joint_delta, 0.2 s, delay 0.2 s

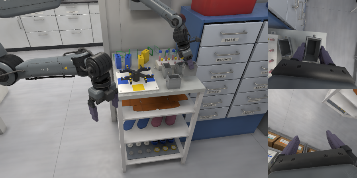R joints 20 -7 -42 82 37 -104 6, 463 14 176, 0 0 -100, 0 100 0, 94. L joints 38 64 -61 58 -40 -19 -64, 493 671 124, 30 30 -91, 70 -71 0, 50. Torso joints 653. Base. Camera 915 -310 679, -54 60 -59, 74 67 -1

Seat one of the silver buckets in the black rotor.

R500500500499500500500500 L428625522812450391706490 B500500500
